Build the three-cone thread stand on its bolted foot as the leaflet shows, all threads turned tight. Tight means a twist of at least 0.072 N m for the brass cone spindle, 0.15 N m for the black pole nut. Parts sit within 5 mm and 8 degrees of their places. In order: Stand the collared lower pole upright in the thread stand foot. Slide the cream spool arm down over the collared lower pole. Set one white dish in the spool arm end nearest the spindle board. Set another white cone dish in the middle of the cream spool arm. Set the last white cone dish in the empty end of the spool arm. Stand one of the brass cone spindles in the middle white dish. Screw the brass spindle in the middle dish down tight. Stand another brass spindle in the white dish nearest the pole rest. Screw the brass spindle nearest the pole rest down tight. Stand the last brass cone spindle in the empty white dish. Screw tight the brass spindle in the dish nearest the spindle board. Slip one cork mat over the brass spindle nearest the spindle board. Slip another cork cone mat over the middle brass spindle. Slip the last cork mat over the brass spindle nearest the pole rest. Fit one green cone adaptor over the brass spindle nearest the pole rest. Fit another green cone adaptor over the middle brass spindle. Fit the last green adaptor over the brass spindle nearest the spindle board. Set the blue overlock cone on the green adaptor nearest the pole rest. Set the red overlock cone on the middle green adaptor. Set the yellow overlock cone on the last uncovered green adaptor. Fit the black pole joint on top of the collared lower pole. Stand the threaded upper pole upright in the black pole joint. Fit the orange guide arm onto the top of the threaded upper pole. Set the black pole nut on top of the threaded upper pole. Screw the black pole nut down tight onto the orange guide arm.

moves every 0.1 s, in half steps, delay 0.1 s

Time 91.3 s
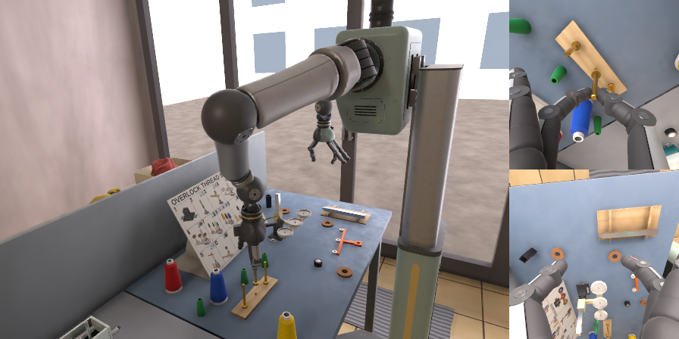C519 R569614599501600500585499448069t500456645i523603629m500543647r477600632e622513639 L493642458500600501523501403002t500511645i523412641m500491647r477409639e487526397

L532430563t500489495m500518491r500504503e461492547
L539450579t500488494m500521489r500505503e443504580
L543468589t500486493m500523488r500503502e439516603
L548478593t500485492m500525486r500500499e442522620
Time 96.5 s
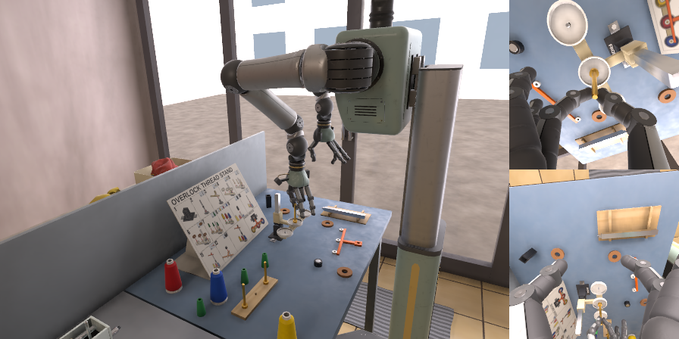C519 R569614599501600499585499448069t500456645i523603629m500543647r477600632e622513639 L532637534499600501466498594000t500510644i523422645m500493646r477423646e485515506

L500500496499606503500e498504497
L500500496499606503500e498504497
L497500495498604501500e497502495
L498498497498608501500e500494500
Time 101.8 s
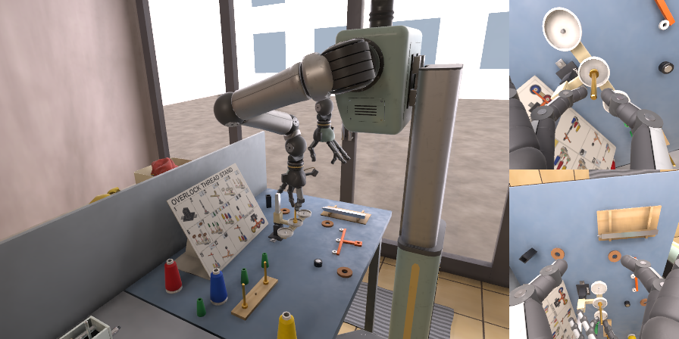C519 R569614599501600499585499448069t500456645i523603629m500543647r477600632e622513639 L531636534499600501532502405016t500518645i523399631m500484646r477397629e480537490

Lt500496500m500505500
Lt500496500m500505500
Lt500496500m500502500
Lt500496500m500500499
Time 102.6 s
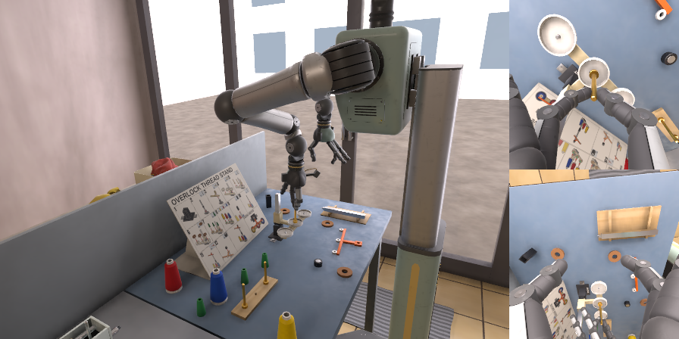C519 R569614599501600499585499448069t500456645i523603629m500543647r477600632e622513639 L532637535498600501510501401003t500512644i523401633m500490646r477398630e480536492

L502498496498600501500i500506505r500507506
L502498496498602501500i500506505m500518491r500506505
L502498496498602501500i500507504r500507505e504472518
L502498496498602501500i500504503r500506504
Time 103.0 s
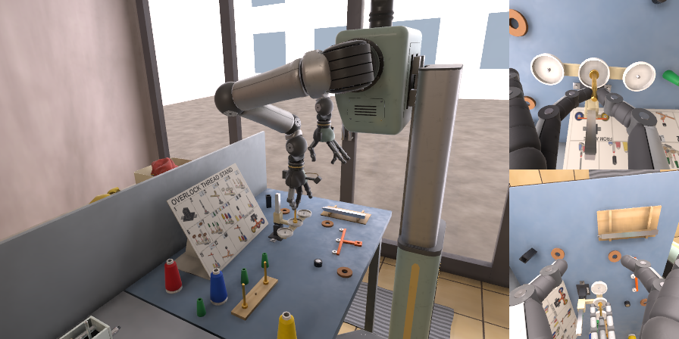C519 R569614599501600499585499448069t500456645i523603629m500543647r477600632e622513639 L532637535498600501439500421002t500511644i523408638m500491646r477406637e480530496

L502498496498602501500e504468518
L502498496498602501500r500504502
L501498497498602501500r500505503
L501498497498602501500e512466523
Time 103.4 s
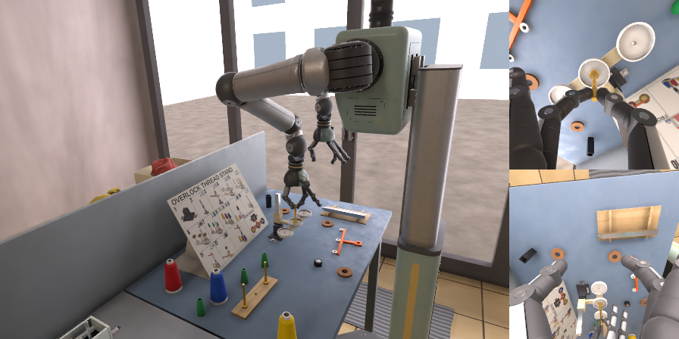C519 R569614599501600499585499448069t500456645i523603629m500543647r477600632e622513639 L532637534498600501401499485002t500511645i523412640m500491646r477413641e481523500

L501498497498602501500r500505502
L501498497498602504500
L501498497499602503500
L501498497498600501500r500504502e503490505
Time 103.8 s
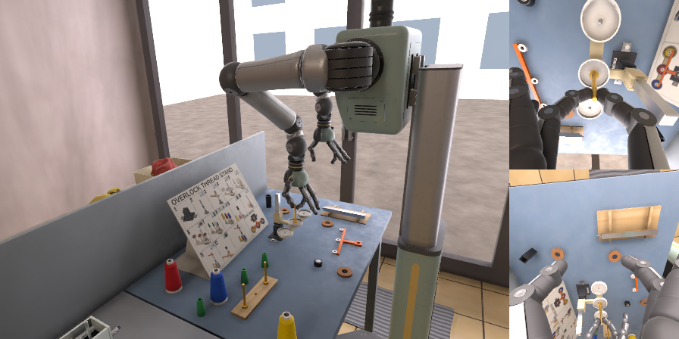C519 R569614599501600499585499448069t500456645i523603629m500543647r477600632e622513639 L532637534498600501419498558002t500511644i523411640m500491646r477419643e484517505

L501498497498602501500e500498500
L501498497498602501500e498504497
L499498498498600501500e500498500
L499498498499600503500e502504499
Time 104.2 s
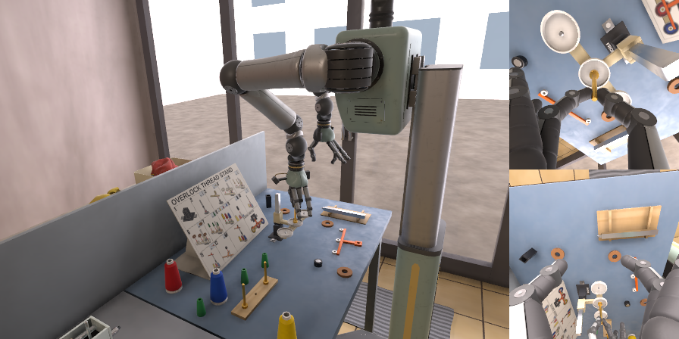C519 R569614599501600500585499448069t500456645i523603629m500543647r477600632e622513639 L532637534499600501482499598002t500511644i523411640m500491646r477422645e484515505

L499498498499602503500e500498500
L501500497498604501500e503502501
L501498497498602501500e500498500
L499498498499602503500e498504497
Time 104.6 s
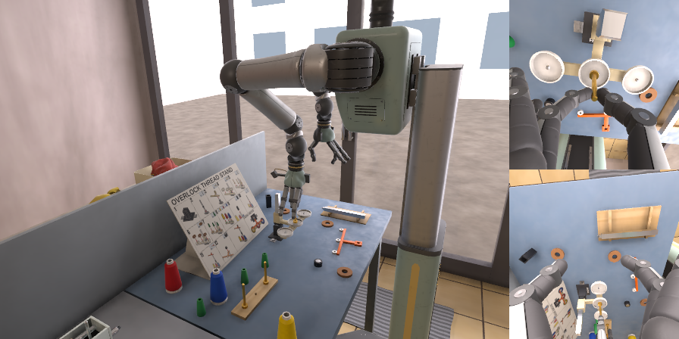C519 R569614599501600499585499448069t500456645i523603629m500543647r477600632e622513639 L532637534499600501555500584002t500511644i523411640m500491646r477422645e484515505

L499498498499602503500e503502501
L501498497497600502500e501500502
L502498499498594501500
L502500499500560500500
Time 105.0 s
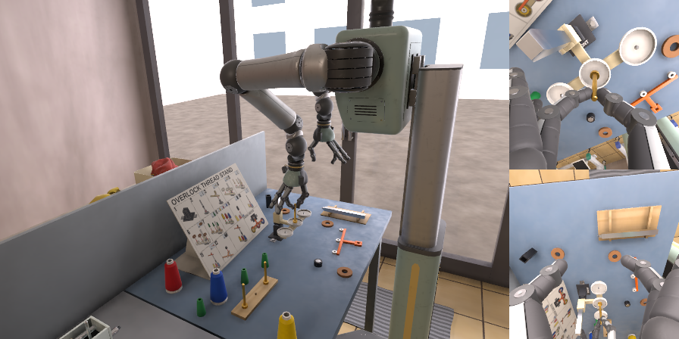C519 R569614599501600499585499448069t500456645i523603629m500543647r477600632e622513639 L531637534498600501597502523002t500511644i523411640m500491646r477422645e485515505

L501498497500522500500
L501498497
Lt500488494m500517492
Lt500491496m500513494
Lt500497499m500505499
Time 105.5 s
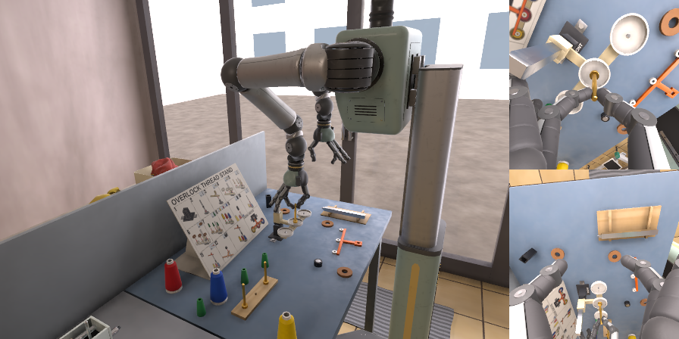C519 R569614599501600499585499448069t500456645i523603629m500543647r477600632e622513639 L531637534499600501600501506003t500511645i523411640m500491647r477422645e485514506

Lt500501500m500499500
hold
L499500498500494500500t500501500
L501500497500458500500t500501500m500499500
L500498496502418499500t500503500m500497500
L500500496502400499500t500506500i500496497m500494500r500492496
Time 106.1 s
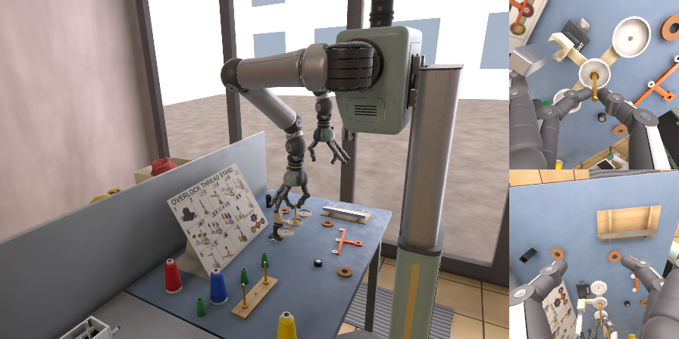C519 R569614599501600499585499448069t500456645i523603629m500543647r477600632e622513639 L531637534498600501598501519006t500514645i523411640m500489647r477422645e485515506

L500500496502398499500t500505500i500491493r500486492
L501500494503398501500t500503500r500484491
L502498496503400501500i500493495r500485490
L502498496502400499500r500489491
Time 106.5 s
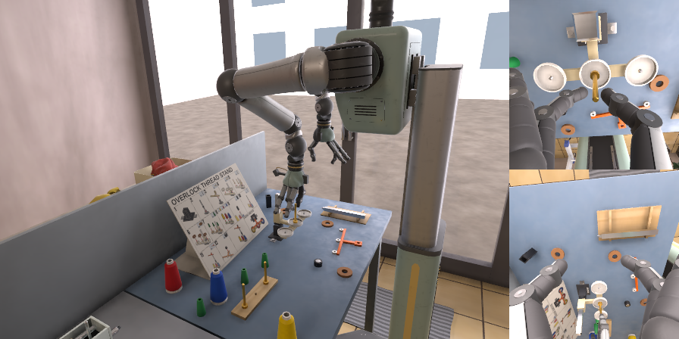C519 R569614599501600499585499448069t500456645i523603629m500543647r477600632e622513639 L531637534498600501558500581016t500518645i523407638m500484647r477410639e482522500

L501500497503398498500i500491493r500495495
L501500497503398498500i500496496r500496497e496528482
L501500497502398499500i500496496
L501498497502398499500i500496496
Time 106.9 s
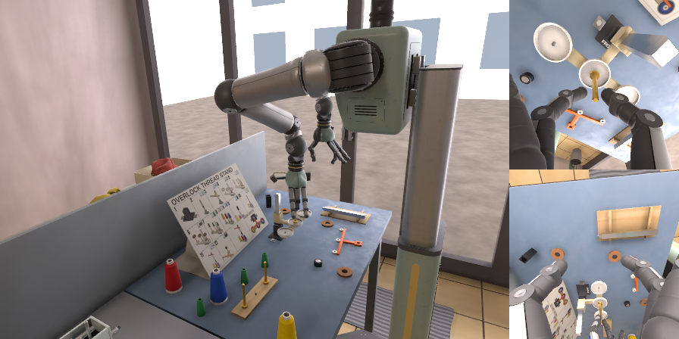C519 R569614599501600499585499448069t500456645i523603629m500543647r477600632e622513639 L532637534499600501487499599017t500518645i523401632m500483647r477403634e480529496

L502500496502398499500i500493494r500496496
L502500496503400501500r500496496
L501498497503398501500i500496496e500514493
L501498497502398499500i500499499e500494504
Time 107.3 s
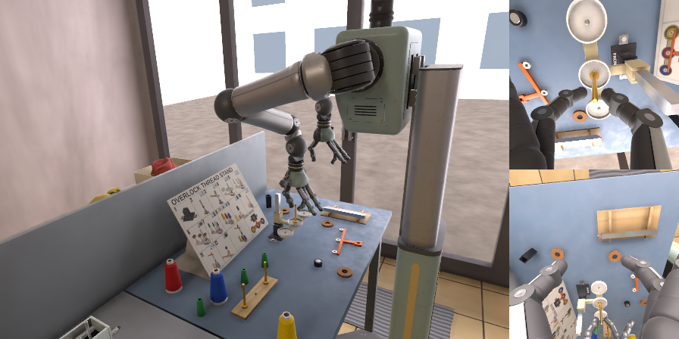C519 R569614599501600499585499448069t500456645i523603629m500543647r477600632e622513639 L532637534498600501422498563017t500518645i523398630m500483647r477401633e480535492

L502498499502398499500
L502498499502398499500i500498498e500502500
L501500497503398498500e500498500
L499500498504400500500e499498498
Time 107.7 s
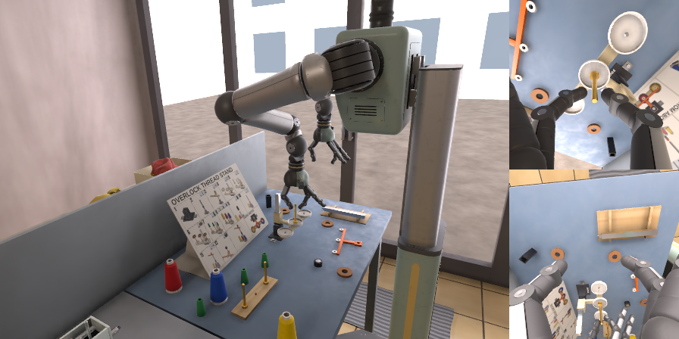C519 R569614599501600499585499448069t500456645i523603629m500543647r477600632e622513639 L532637534498600501400498490017t500518645i523399631m500483647r477401633e480536492

L499498498502400499500e499494503
L501498497502398499500
L501498497502398499500e500500500
L500500496502398499500e498494501
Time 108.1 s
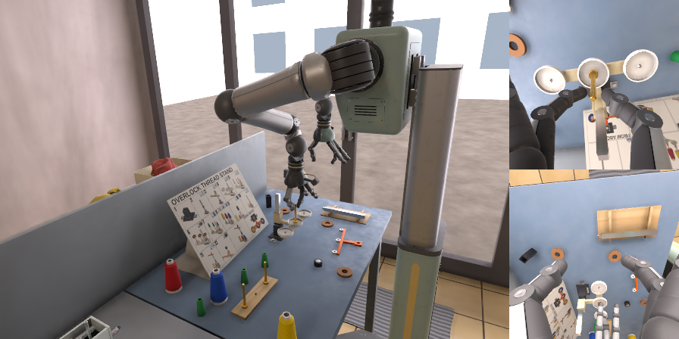C519 R569614599501600499585499448069t500456645i523603629m500543647r477600632e622513639 L532637535498600501435500424017t500518645i523399631m500483647r477401633e480536492

L499498498504398500500
L501498497504398500500e499500498
L500498496502406499500e499494503
L501500497502442499500
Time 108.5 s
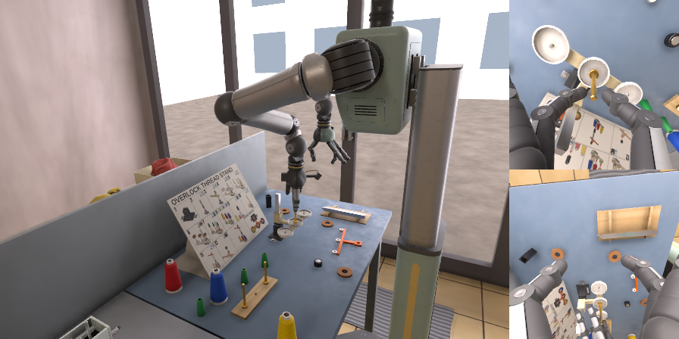C519 R569614599501600499585499448069t500456645i523603629m500543647r477600632e622513639 L531637535498600501506501400017t500518645i523399631m500483647r477401633e480536492

hold
L501498497
L501498497500500500500
hold
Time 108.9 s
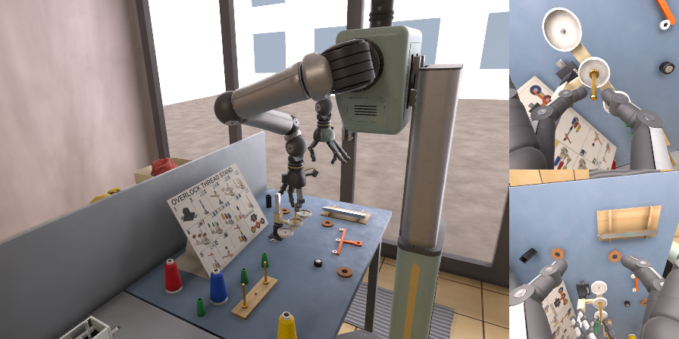C519 R569614599501600499585499448069t500456645i523603629m500543647r477600632e622513639 L531637535498600501531502405017t500518645i523399631m500483647r477401633e480536491

Lt500498500i500498498m500502500
L502498499t500495500m500505500
L503496498t500495500m500505500
L502496499498500501500t500495500m500505500
L502498499t500495500m500505500
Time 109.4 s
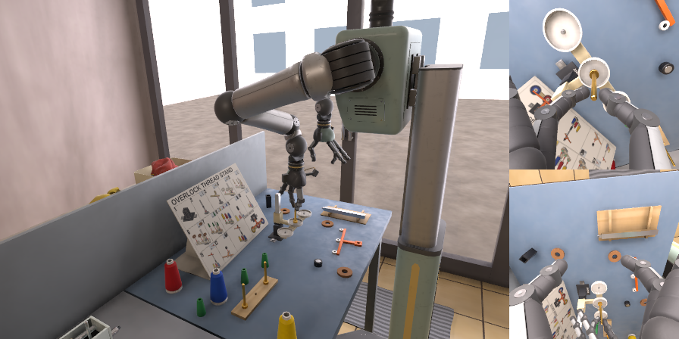C519 R569614599501600499585499448069t500456645i523603629m500543647r477600632e622513639 L532637535498600501531501405009t500515645i523400631m500487647r477401633e480536492

Lt500495500m500505500
Lt500499500m500501500
Lt500495497i500499499m500508496r500497497
L501500497502506499500t500491495i500502501m500515492r500501500
L501500497500544500500t500487494i500505504m500520490r500503503
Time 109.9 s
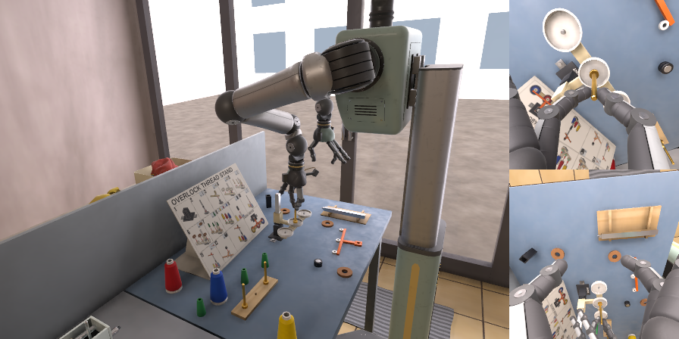C519 R569614599501600499585499448069t500456645i523603629m500543647r477600632e622513639 L532636535498600500531501405005t500512645i523400631m500490647r477401633e481536493

L501498497498586501500i500506505r500505504e501474516
L503498498498606501500i500505504r500504503
L503498498497608499500i500503502m500518491r500505503
L502498499497610499500i500503502e504466521
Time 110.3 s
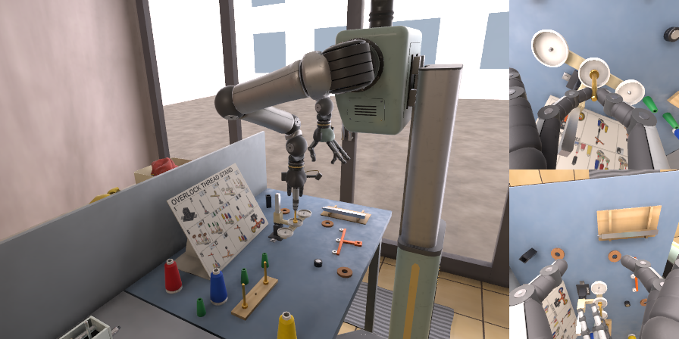C519 R569614599501600499585499448069t500456645i523603629m500543647r477600632e622513639 L532637535498600501479500402002t500511644i523408638m500491646r477407637e480532495

L501498497498610501500r500503502
L502498496498608501500i500503502r500506503
L502498496498608501500e508468521
L501498497498608501500
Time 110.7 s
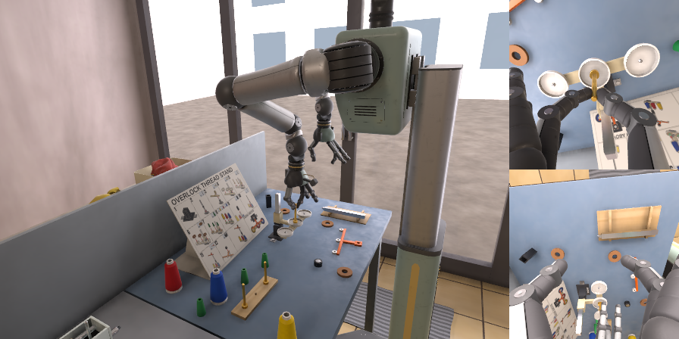C519 R569614599501600499585499448069t500456645i523603629m500543647r477600632e622513639 L532637535498600501414499449002t500511644i523411640m500491646r477412640e481525499

L501498497498608501500r500505502
L502498496498608501500r500505503e516466526
L501498497498608501500
L501498497498608501500e511482514
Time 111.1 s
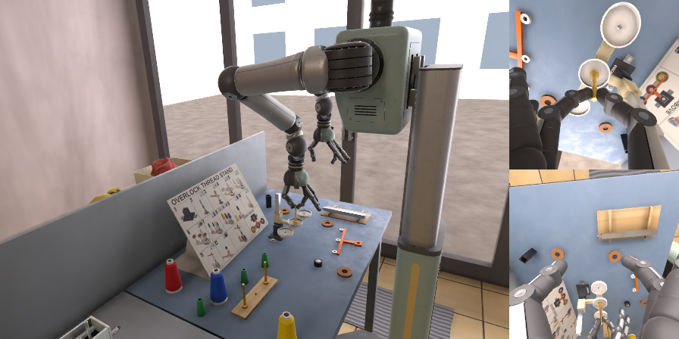C519 R569614599501600499585499448069t500456645i523603629m500543647r477600632e622513639 L532637534498600501404498527002t500511644i523413641m500491646r477419644e484518504

L501498497498608501500e502494503
L501498497498608501500e500500500
L501498497498608501500e500500500
L501498497498608501500e498504497
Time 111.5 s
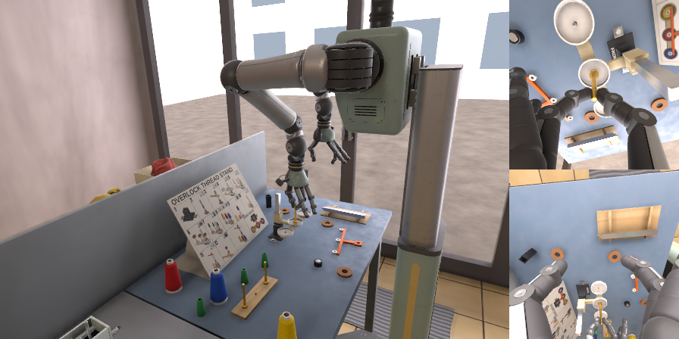C519 R569614599501600499585499448069t500456645i523603629m500543647r477600632e622513639 L532637534499600500454499589002t500511644i523413641m500491646r477421645e485515506

L499498498498608501500
L499498498499608503500e499502498
L502498499499608503500
L501498497498608501500e499500498
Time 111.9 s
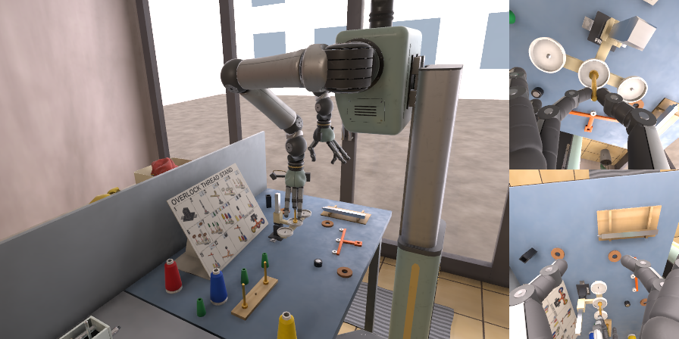C519 R569614599501600499585499448069t500456645i523603629m500543647r477600632e622513639 L531637534498600501533500595002t500511644i523413641m500491646r477421645e485515506

L499498498498608501500e498502497
L501500497498608501500e498504497
L502498499498602501500
L500498500498564501500
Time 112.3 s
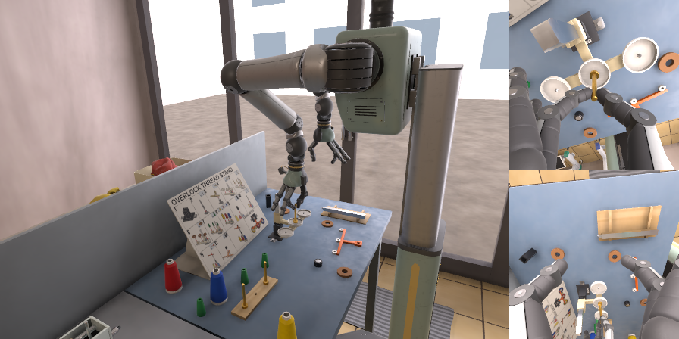C519 R569614599501600499585499448069t500456645i523603629m500543647r477600632e622513639 L532637534498600501591501542002t500511644i523413641m500491646r477421645e485515506

hold
hold
hold
Lt500491496m500514494r500499499
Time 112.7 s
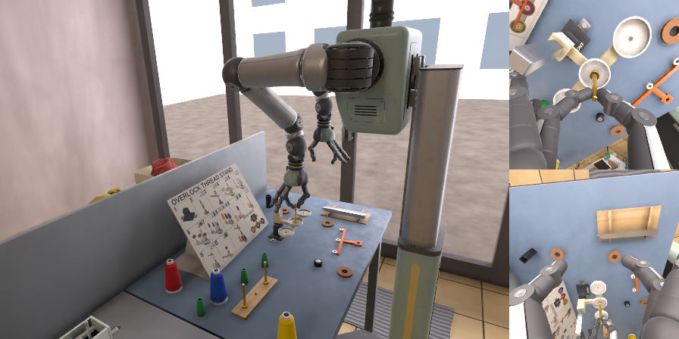C519 R569614599501600499585499448069t500456645i523603629m500543647r477600632e622513639 L532637535498600500599502515002t500511644i523413641m500491646r477421645e486513507

L500498496500502500500t500497499m500505498r500500499
Lt500501500m500499500r500500501
L502498496502492499500r500500501
L502498496502454499500t500501500
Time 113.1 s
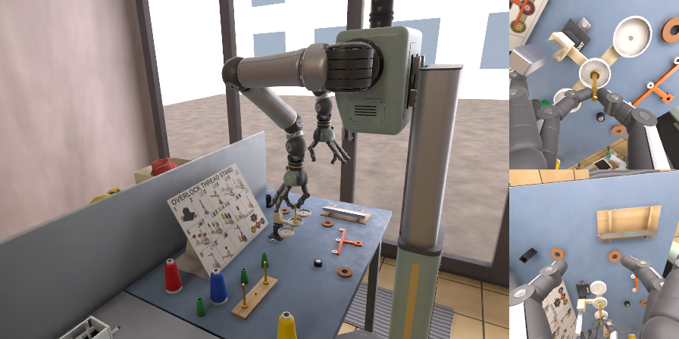C519 R569614599501600499585499448069t500456645i523603629m500543647r477600632e622513639 L531637534498600500599502514004t500512645i523413641m500490647r477421645e486513507

L501498497502414499500m500500499r500499499
L500498496502396499500t500503499m500498499r500498499
L500498496503392501500t500505500i500495497m500495500r500487493
L502500496503390501500t500505500i500492494r500483489
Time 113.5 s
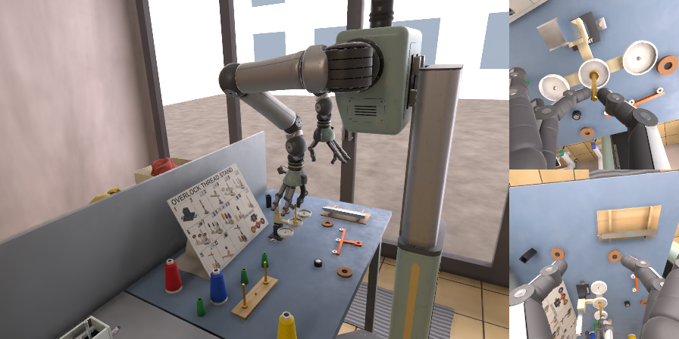C519 R569614599501600499585499448069t500456645i523603629m500543647r477600632e622513639 L531637535499600500578501562007t500513645i523413641m500489646r477423647e483518503

L502500496502392499500i500489492r500481487
L502500496502392499500i500490492r500485489
L501500497503392501500i500492493r500488491
L501500497503392501500r500494495e497530483
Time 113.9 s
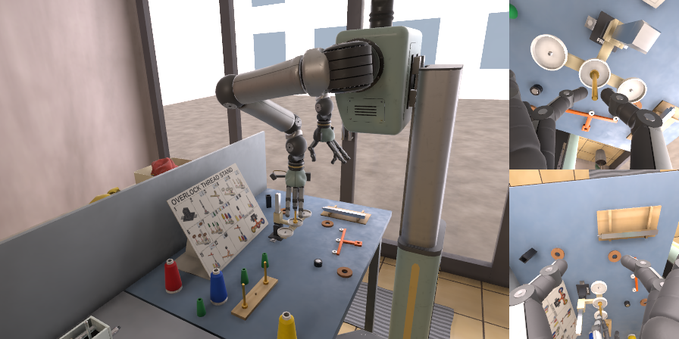C519 R569614599501600499585499448069t500456645i523603629m500543647r477600632e622513639 L532637534499600500508500600016t500518645i523402633m500484647r477407637e481526498

L502498496502394499500i500496496r500496497
L502498496502392499500i500498498r500496496
L501500497503392501500
L501500497503392501500r500497497e501520490
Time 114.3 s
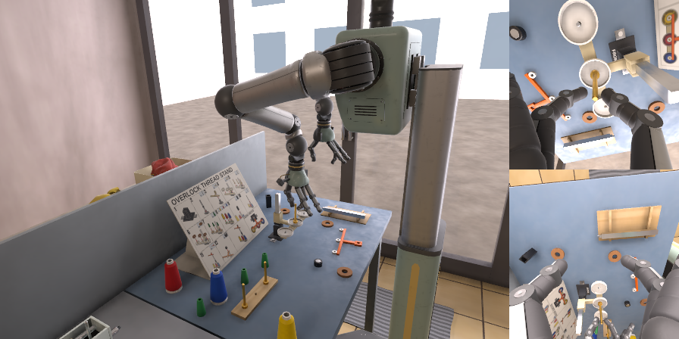C519 R569614599501600499585499448069t500456645i523603629m500543647r477600632e622513639 L532637534499600500433499574017t500518645i523402633m500484647r477400631e480533494

L501498497503392501500i500498498e498496501
L500498500503392501500e497498499
L502498499503392498500e499492503
L501500497503392498500r500496496
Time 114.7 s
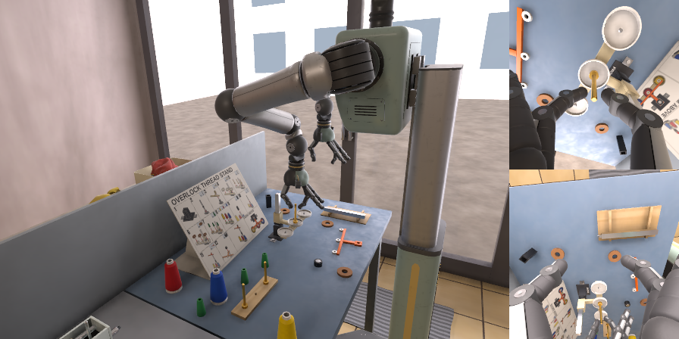C519 R569614599501600499585499448069t500456645i523603629m500543647r477600632e622513639 L532637535498600500400498502017t500518645i523404635m500484647r477400632e480535493

L499498498502392499500e500500500
L501500497502392499500e503498505
L501498497503392501500e501500502
L501500497503392501500e501500502
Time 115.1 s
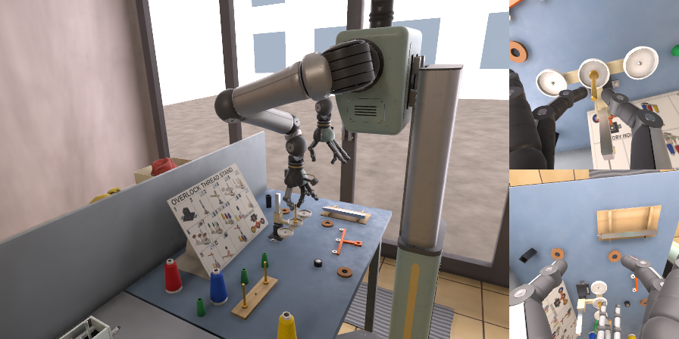C519 R569614599501600500585499448069t500456645i523603629m500543647r477600632e622513639 L532637535498600500430499429017t500518645i523405635m500484647r477400632e480535493

L501498497502392499500e500506496
L501498497503392498500i500495496e499510491
L500500496503400501500e496498498
L500498496503438501500
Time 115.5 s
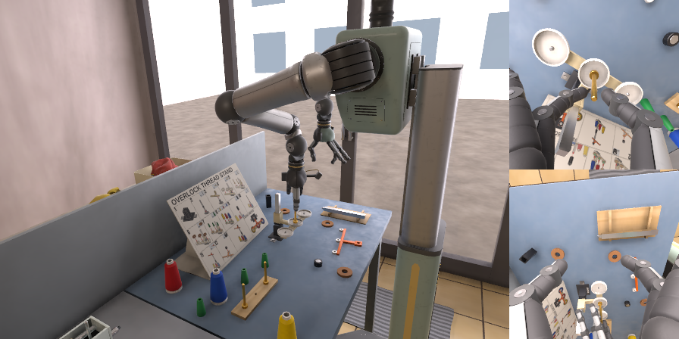C519 R569614599501600499585499448069t500456645i523603629m500543647r477600632e622513639 L532637535499600500504500400017t500518645i523404635m500484647r477400632e480536492

L501498497500476500500i500496496
L502498499500496500500i500497497
Li500497497
L501500497t500498500m500502500r500497498
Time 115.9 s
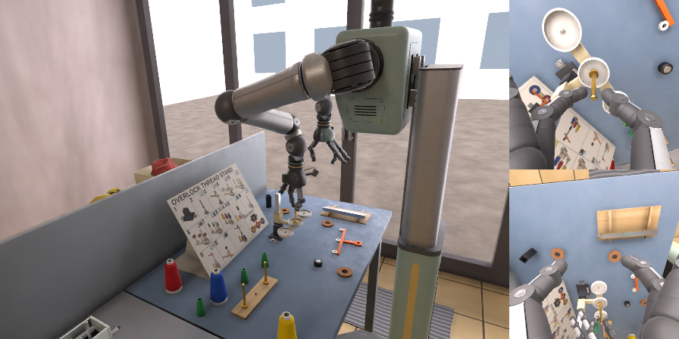C519 R569614599501600499585499448069t500456645i523603629m500543647r477600632e622513639 L532637535498600500532501405017t500518645i523401632m500484647r477400632e480536493

Lt500495500m500505500
L499502498
Lt500495500m500505500
Lt500495500m500505500
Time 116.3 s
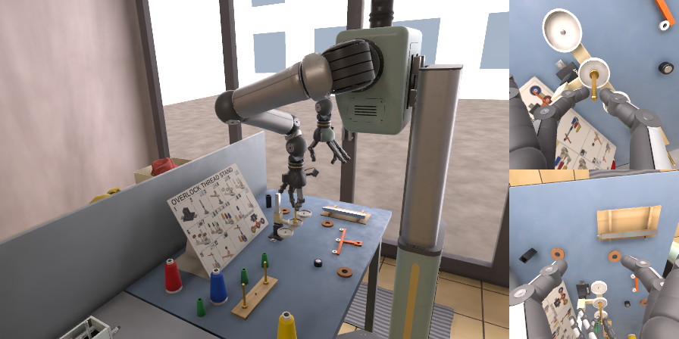C519 R569614599501600499585499448069t500456645i523603629m500543647r477600632e622513639 L532637535498600501531501405010t500515645i523401632m500487647r477398630e480536493

Lt500495500m500505500
Lt500499500m500501500
Lt500495498i500498498m500508496r500501501
L502498499500506500500t500491495i500501501m500515492r500506505
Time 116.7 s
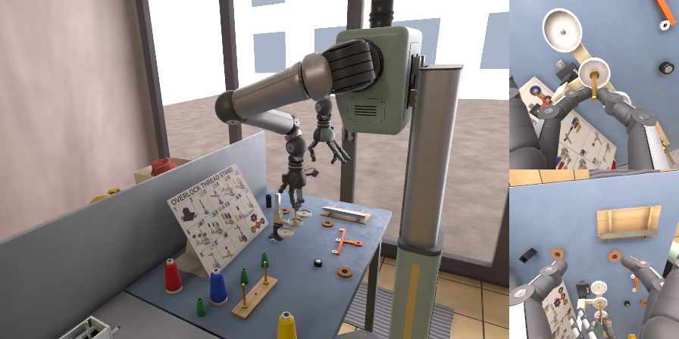C519 R569614599501600499585499448069t500456645i523603629m500543647r477600632e622513639 L532637535498600501531501405005t500513646i523401632m500490647r477398629e480536493

L502498499500544500500t500487494i500504503m500519490e500480512
L503498498498586501500i500506505r500506505
L503498498498604501500i500506505m500519491r500506505
L502498499498608501500i500507505r500506505
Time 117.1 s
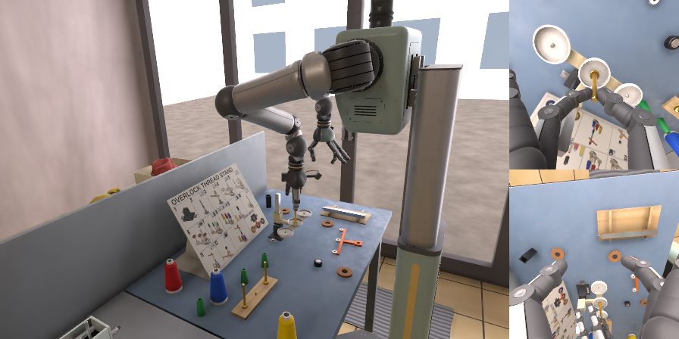C519 R569614599501600499585499448069t500456645i523603629m500543647r477600632e622513639 L532637535498600501489500401002t500511645i523405636m500491646r477404634e481533495

L502498496497608499500i500504503r500507505e502466518
L502498496497608499500
L502496499498610501500
L502496499498610501500i500500499m500518491r500503502e509466523
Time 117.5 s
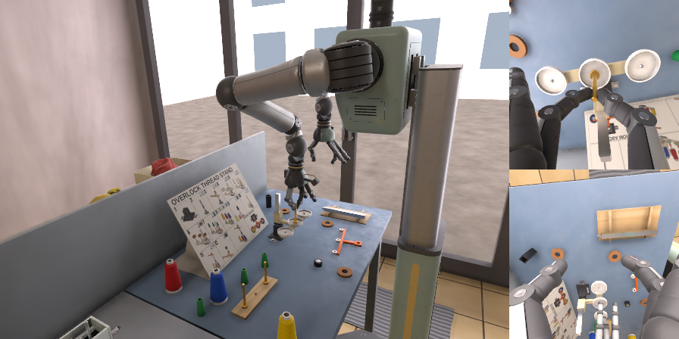C519 R569614599501600499585499448069t500456645i523603629m500543647r477600632e622513639 L532637535498600500420499440002t500512645i523411640m500492646r477411640e481526499

L501498497498608501500i500501500r500504502
L501498497498608501500e512466523
L502498496498608501500i500505503
L501496497498608501500i500507504r500503502
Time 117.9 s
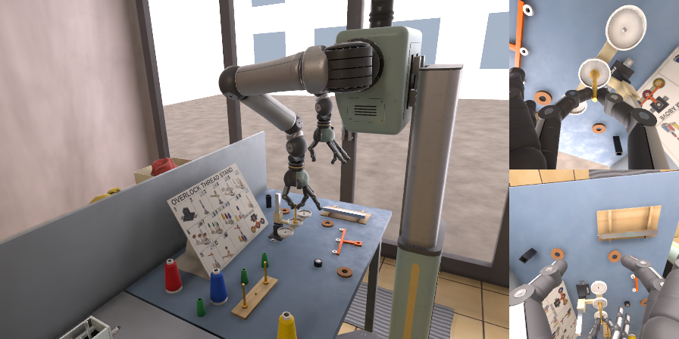C519 R569614599501600499585499448069t500456645i523603629m500543647r477600632e622513639 L532637535498600501401498517002t500512645i523412640m500492646r477415642e483519503

L501498497498608501500r500504502e504488507
L501498497498608501500e499500498
L501498497498608501500e499502498
L499498498498608501500e499502498
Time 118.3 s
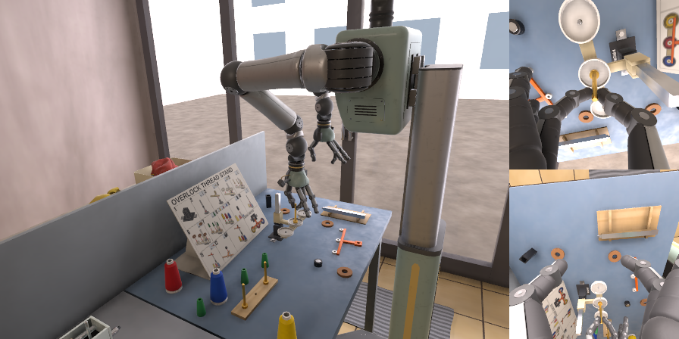C519 R569614599501600499585499448069t500456645i523603629m500543647r477600632e622513639 L532637535499600500445499583002t500512645i523418644m500492646r477419644e485516506

L499498498498608501500i500502501r500502501e501496502
L499498498499608503500e501496502
L501498497499610503500e502494503
L501498497498608501500e497506495
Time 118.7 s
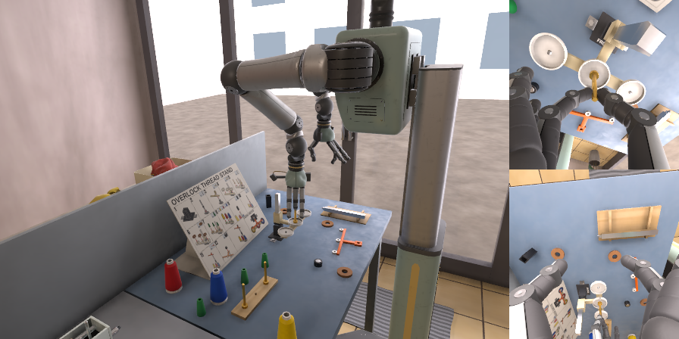C519 R569614599501600499585499448069t500456645i523603629m500543647r477600632e622513639 L532637535498600501523500597002t500512645i523420644m500492646r477421645e485515506

L499498498498608501500
L499498498498608501500e500498500
L500498500498608501500e505498504
L501500497498600501500e497508495
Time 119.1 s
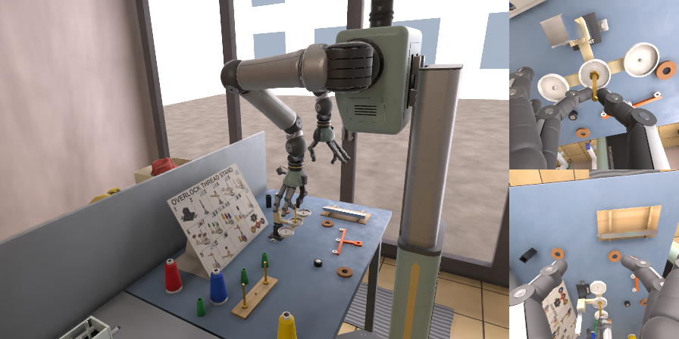C519 R569614599501600499585499448069t500456645i523603629m500543647r477600632e622512639 L531637535498600500586501551002t500512645i523420645m500492646r477421645e485515506

L501498497498564501500
L501498497500524500500
hold
hold
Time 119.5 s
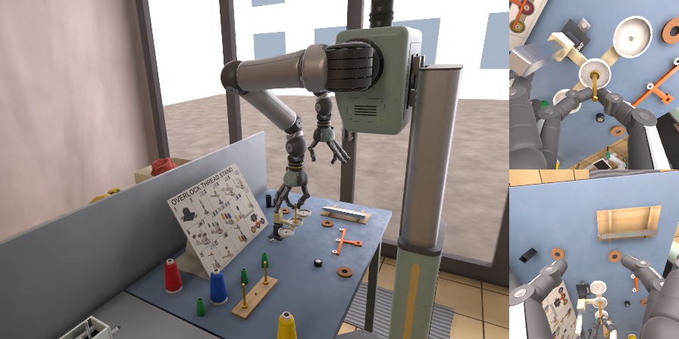C519 R569614599501600499585499448069t500456645i523603629m500543647r477600632e622513639 L531637535498600500599502514002t500512645i523420645m500492646r477421645e485516506

Lt500491496m500514494
Lt500497499m500505498
Lt500501500m500499500
L501498497500492500500
L501500497500454500500t500501500
L501500497502414499500m500500499
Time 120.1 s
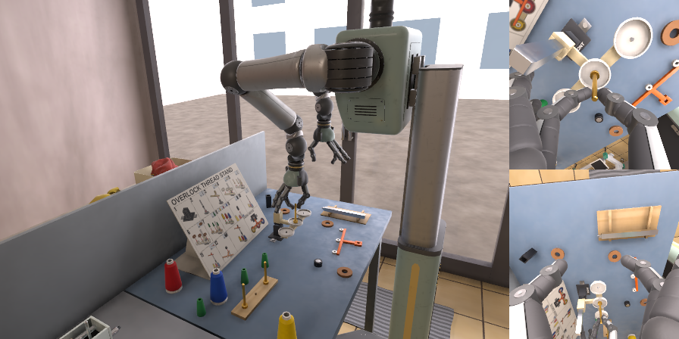C519 R569614599501600499585499448069t500456645i523603629m500543647r477600632e622513639 L532637535498600500598502521006t500513645i523420645m500490647r477421645e485516506

L500500496503396501500t500503500m500498500
L501500494503394501500t500506500i500493496m500494500r500492496
L502498496503392498500t500505500i500487492m500493500r500486492
L502498496503390498500t500503500i500486492m500496500r500486492
